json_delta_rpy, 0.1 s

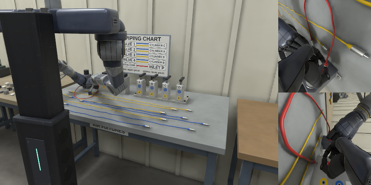R 656 167 884, 77 -4 -64, 17 98 14, 0, tips 17 39 107, 19 52 108, 6 44 74, -10 40 66, -21 39 60. L 686 285 888, 79 7 -61, 21 90 38, 2, tips 17 -33 107, 19 -56 108, 7 -45 64, -10 -43 57, -22 -42 52. Base. Camera -701 -522 1366, 92 23 -33, 24 -97 0

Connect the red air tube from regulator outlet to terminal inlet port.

{"right": {"position": {"x": 1.9, "y": -1.2, "z": 0.3}, "grip": 0.01, "index": {"index_x": 0.1, "index_y": -1.4, "index_z": -0.7}}, "left": {"grip": 0.00}}
